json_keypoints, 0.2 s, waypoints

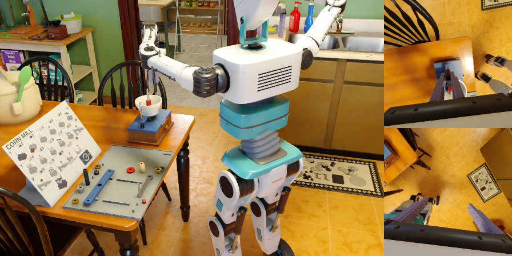R 364 -355 1215, 0 0 -100, 0 -100 0, 128. L 618 188 1024, 0 0 -100, -73 -68 0, 17. Base. Camera -1022 916 1732, 76 -43 -49, -51 -86 -3
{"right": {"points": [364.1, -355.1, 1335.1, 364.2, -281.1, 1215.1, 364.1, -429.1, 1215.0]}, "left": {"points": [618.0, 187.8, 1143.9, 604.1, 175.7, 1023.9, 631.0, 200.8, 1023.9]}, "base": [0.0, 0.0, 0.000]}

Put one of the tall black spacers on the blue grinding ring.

{"right": {"points": [364.1, -355.1, 1335.1, 364.3, -281.1, 1215.1, 364.1, -429.1, 1215.1]}, "left": {"points": [617.9, 188.7, 1109.1, 610.2, 182.1, 989.1, 624.8, 195.8, 989.1]}, "base": [0.2, 0.0, 0.000]}
